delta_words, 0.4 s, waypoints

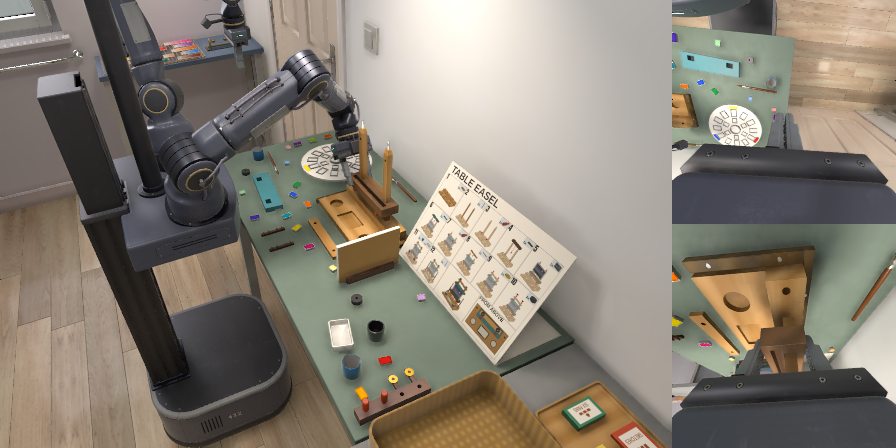R 42 815 1255, 23 84 -48, 90 0 43, 54. L -334 581 1599, 0 100 0, -41 0 91, 2. Base. Camera 911, -2 62 79, 100 4 0

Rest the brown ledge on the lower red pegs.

R right 0 tipaway 0 open 15 L up 1 tipaway 0 open 4 B500500500
